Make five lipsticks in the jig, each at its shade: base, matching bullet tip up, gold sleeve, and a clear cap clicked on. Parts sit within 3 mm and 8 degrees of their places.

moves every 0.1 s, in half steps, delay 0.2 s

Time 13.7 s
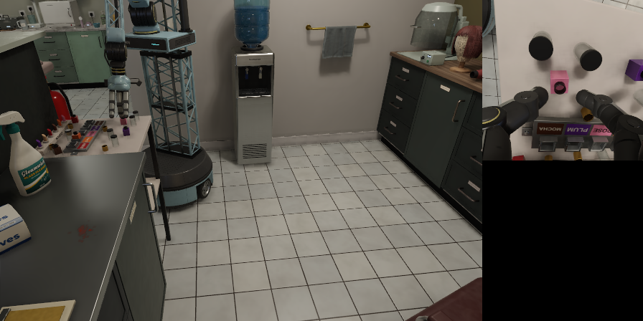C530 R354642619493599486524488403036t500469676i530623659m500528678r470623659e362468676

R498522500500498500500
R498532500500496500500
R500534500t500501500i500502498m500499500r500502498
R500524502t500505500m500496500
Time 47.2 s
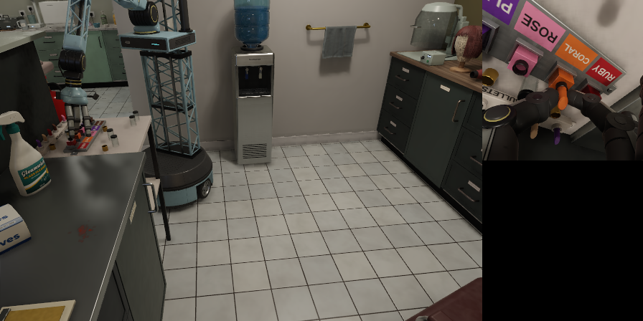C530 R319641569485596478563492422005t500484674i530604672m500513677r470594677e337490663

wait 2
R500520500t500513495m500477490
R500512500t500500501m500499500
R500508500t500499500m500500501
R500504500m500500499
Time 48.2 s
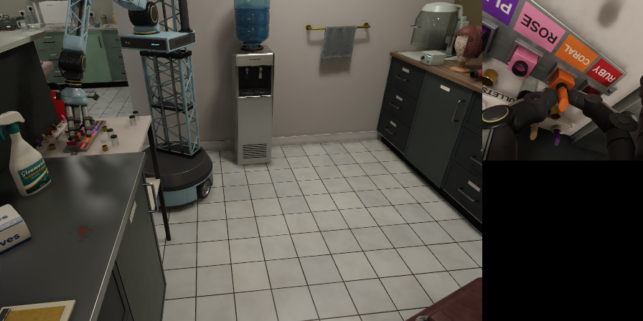C530 R319641569485596478563492422010t500482674i530604672m500516677r470594677e337490663

R500482500t500490502i500511492m500509501r500517491
R498470500t500494502i500513491m500506501r500517490
R494462505500502500500i500512490r500516489
R487462509500504500500t500500501i500510491m500499500r500514489
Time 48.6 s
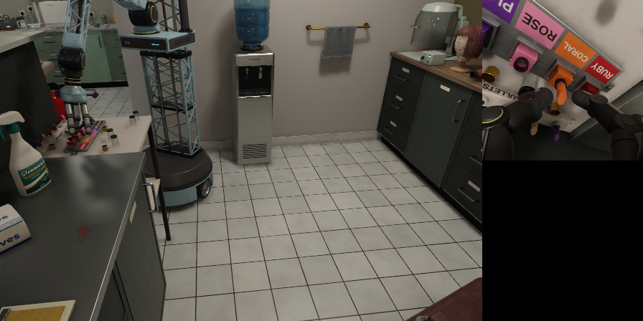C530 R319638568485596478563492422026t500474675i530613667m500523678r470609669e337488664

R464468521498506500500m500499500
R439480536496510500500t500506498i500504496m500490497r500503497
R420490547494512501500t500502500i500505495m500499500r500503497
R416498552494514501500t500503499m500496499r500503497
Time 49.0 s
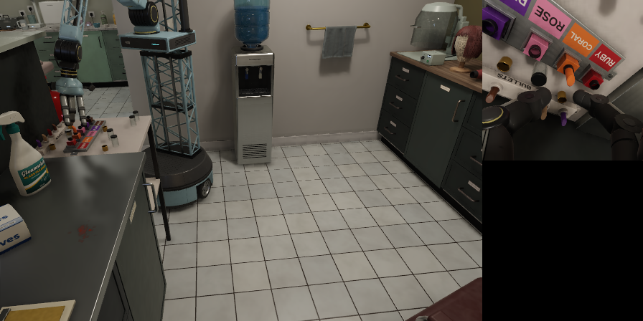C530 R314631572484596478560491421027t500473676i530619662m500524678r470622659e335483668

R414508552494514501500t500510497i500503498m500487496r500501499
R420516549496514500500t500500501i500506495m500500501r500504496
R431524542496512502500t500499501i500504497m500504502r500505496
R451528531496508502500i500504496m500509503r500505496
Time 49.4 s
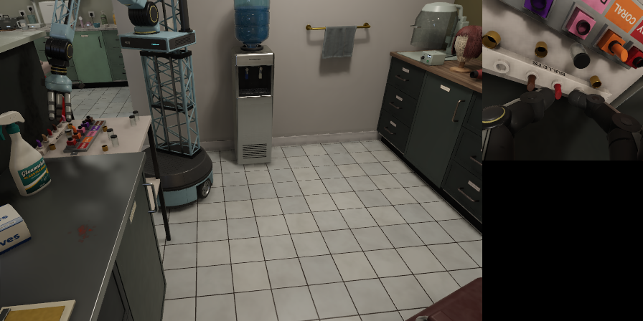C530 R296631582481595475552488415011t500479674i530620662m500514675r470620661e329477673

R472526519r500505496
R487520509500502500500
R496512502
R500504500
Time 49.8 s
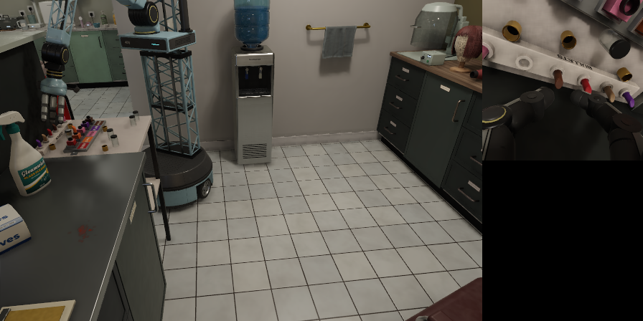C530 R287636588479594474548487413021t500477676i530624657m500521678r470624657e325479673

hold
hold
R500512500
R500526498
R500534498
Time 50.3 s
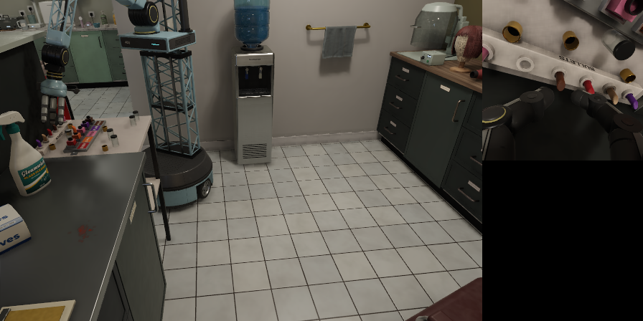C530 R287637588479594474547487413022t500477676i530625657m500522678r470625657e325480672

R500532500t500502500m500498500
R500522502t500505500m500495500
R500512500m500495500
Rt500505500m500495500
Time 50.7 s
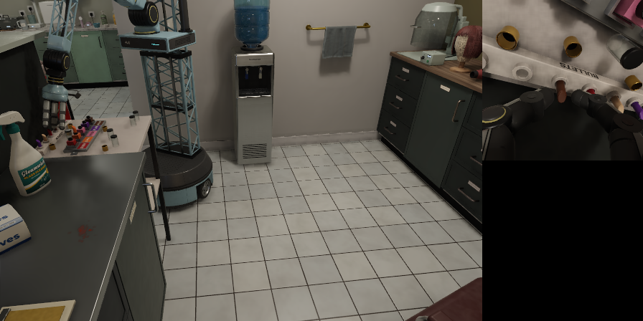C530 R287643588479594474547487413021t500477676i530625657m500521678r470625657e325484670

R500502500t500505500m500495500
Rt500505500m500495500
Rt500501500m500498499
R500498500t500510496i500496503m500482492r500496503
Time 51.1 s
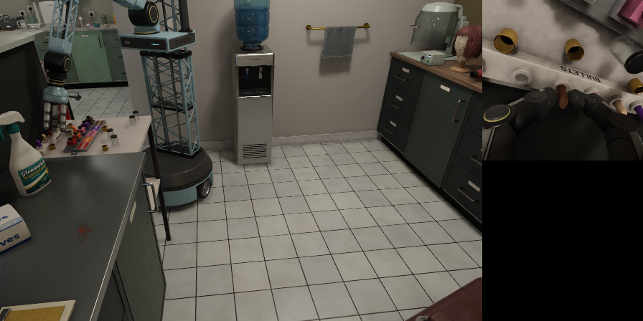C530 R287645588479594474547487413010t500482676i530625657m500516679r470625657e325485669

R500486500t500521490i500493506m500467482r500493506
R504474504t500528484i500493506m500458473r500493506
R520464520i500492506m500459475r500492506
R540464539502500502500t500528485i500492506m500458474r500492506
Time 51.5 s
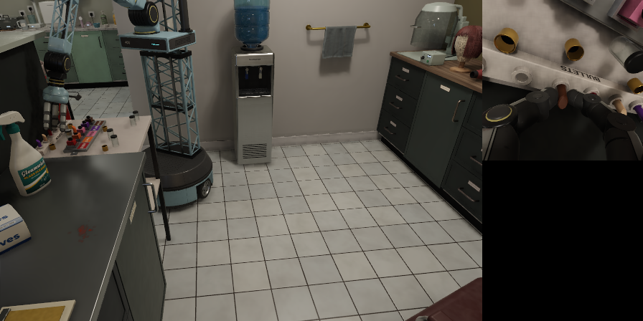C530 R287644588479594474547487413007t500483676i530622659m500514678r470622659e325485669

R559468555504500502500i500492506r500492506
R572474566506500503500i500492505r500492505
R575482572506502503500i500492505r500492505
R575488572i500492505r500492505
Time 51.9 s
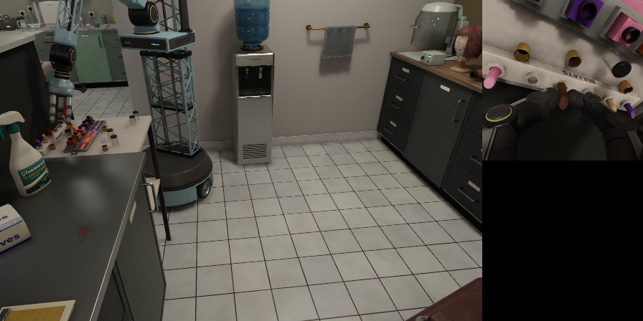C530 R295637595479594475548488413005t500485675i530613666m500513677r470613666e333476673

R566496562506500501500i500492505r500492505
R551500550i500492504r500492505
R533506533504500502500
R520508518i500495502r500497501
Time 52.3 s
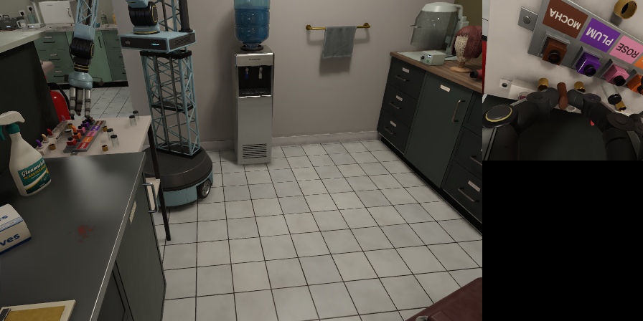C530 R310634609477595478547491412005t500485675i530603672m500513677r470604672e349468677

R509506507i500496502
R502502502
Rr500497501
hold
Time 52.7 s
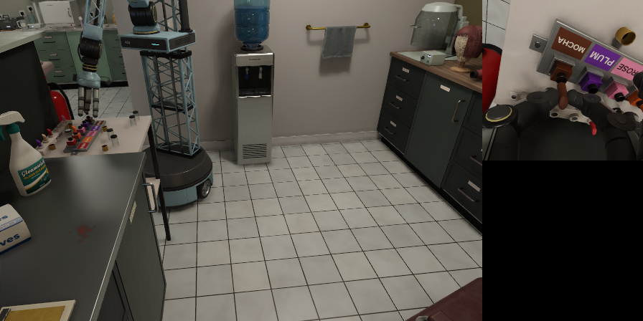C530 R315635614476595479548493412005t500485675i530596676m500513677r470598675e356467677

hold
R498504500496500496500
R498506500493500493500
R496508502
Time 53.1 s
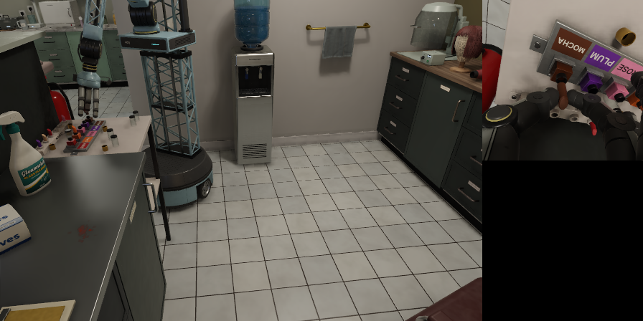C530 R315636614476595479548493412005t500485675i530594676m500513677r470595676e356467677

R498510500498500498500
R502510500
R502506500
R498504502
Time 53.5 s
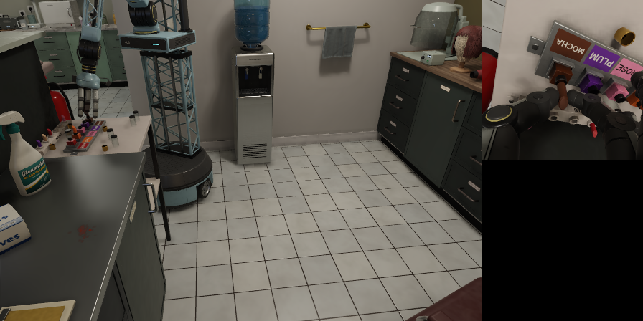C530 R314638614479595477547489413005t500485675i530594676m500513677r470595676e352467677

R500506502
R500512500
R500516500
R500520500
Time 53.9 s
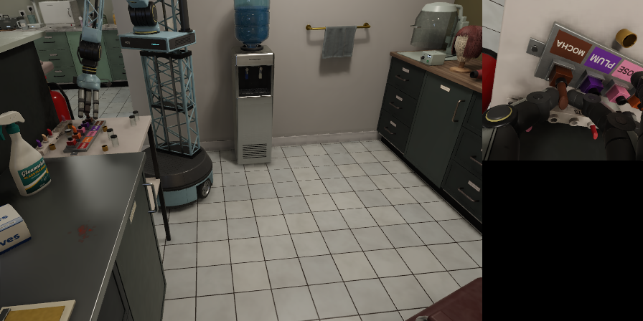C530 R315639614479595476547489413005t500485675i530594676m500513677r470595676e352468676

R500522500
R500522500
R500528500
R500528500
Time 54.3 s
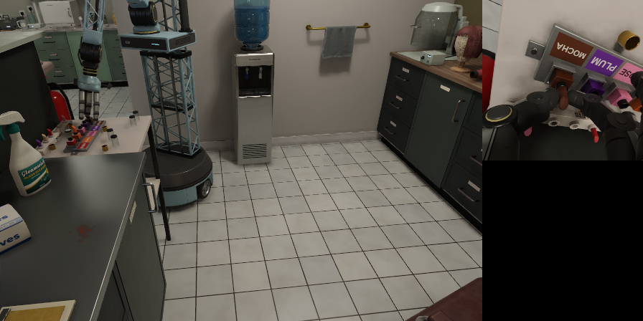C530 R314641614479595476547488413005t500485674i530594676m500514677r470595676e353470674

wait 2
R500518498t500513494m500477490
R500512498t500499500m500499500
R500506498m500499500
R500502500m500501500
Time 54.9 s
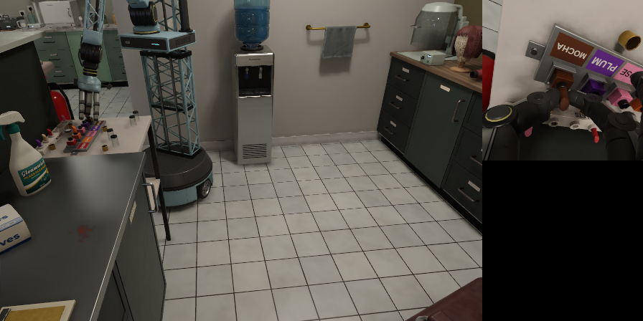C530 R314641614479595476547488413005t500486674i530594676m500514677r470595676e353470674

R500498500t500499500
R500496500
R498494500t500495500i500502499m500504499r500502499
R498490500t500490501i500515492m500508500r500515492
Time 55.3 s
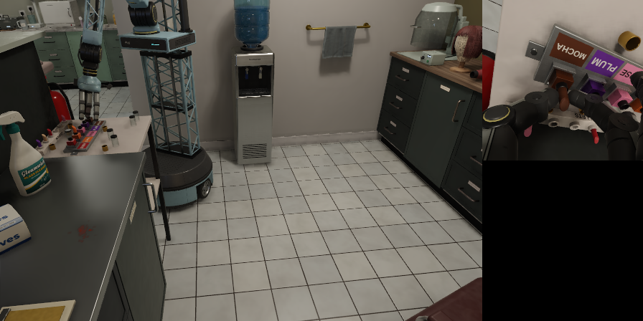C530 R315641614479595476547489413010t500483674i530594676m500517678r470595676e353470675

R500480500t500489501i500517491m500509500r500520489
R500468500t500493501i500517490m500505501r500522486
R494462501500502500500t500497501i500516489r500516489
R482464502t500501501i500515488r500512490
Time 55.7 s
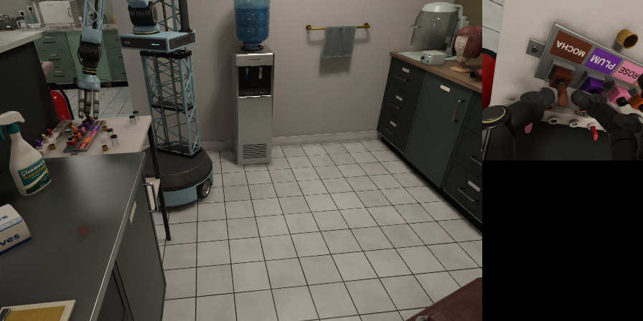C530 R314638614479595476547489413023t500476675i530605671m500523677r470606670e352468676

R454478502502506502500t500499500i500511491r500507494
R424490501504510502500t500507498i500503498m500488496r500501499
R406504500504512502500t500501500i500502498m500499500r500501499
R402514501504512504500t500502500m500497500
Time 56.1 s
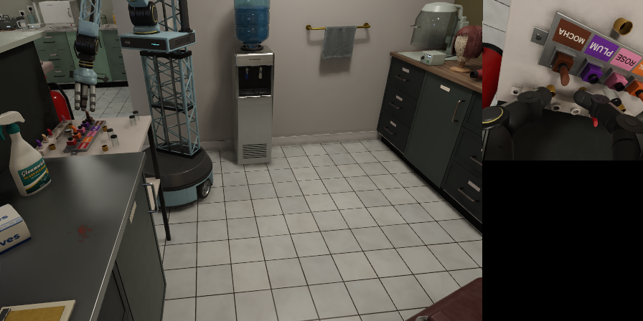C530 R308631615477595478545490411028t500473676i530624658m500524678r470624658e346464680

R416520501504510504500t500510497i500496503m500487496r500496503
R434522500502508502500t500500501i500501499m500501501r500501499
R456518500500506502500t500503499i500501500m500496499r500501500
R476516502t500496502i500503498m500508503r500503498
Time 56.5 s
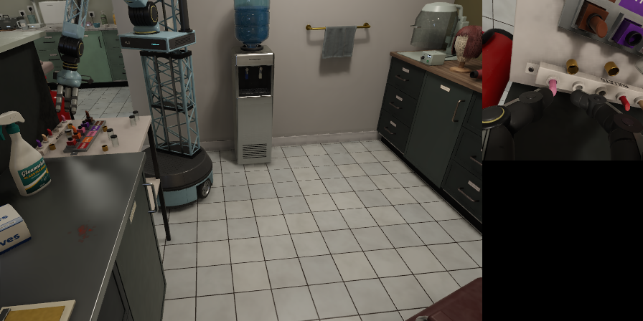C530 R291634615475595483538493408018t500477675i530623658m500518677r470623658e337468678

R494508499
hold
hold
hold
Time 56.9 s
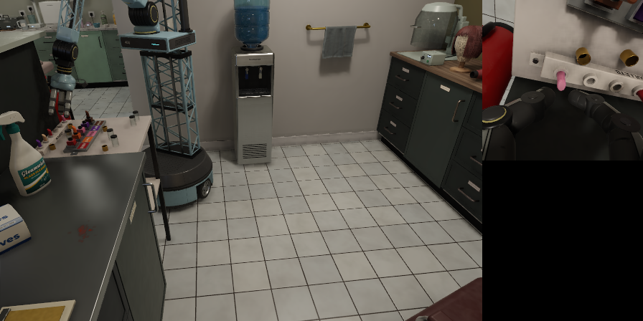C530 R285637615474595483536494407018t500478675i530625657m500519677r470625657e334471676

R500514500m500501500
R498528500
R498536500
R498532500t500502500m500498500
